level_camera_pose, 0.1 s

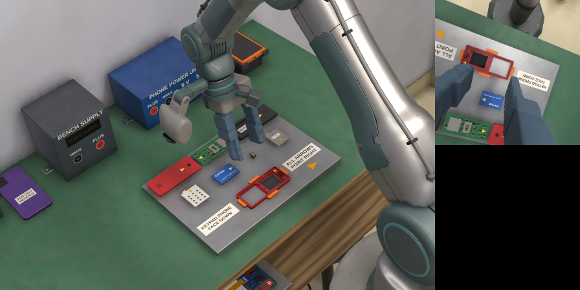R -49 1038 1002, 15 96 -25, -72 -7 -69, 47. Camera 1173, -6 71 70, 100 9 0
R488760500515596475428493431047

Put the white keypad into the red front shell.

R476766497517594469427491432047
